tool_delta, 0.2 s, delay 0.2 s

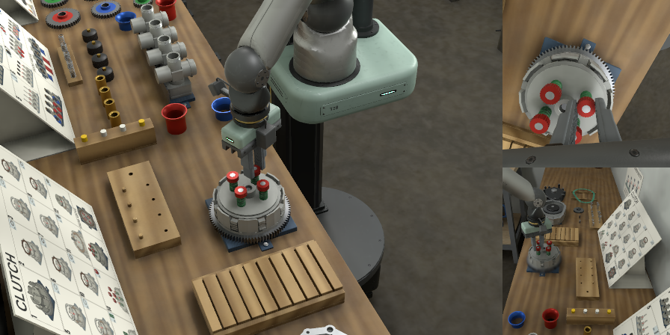R -38 916 983, 1 100 0, 66 -1 75, 21. Base. Camera 1024, -3 68 73, 100 5 0

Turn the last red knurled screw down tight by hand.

R500500500500501608479 B500500500
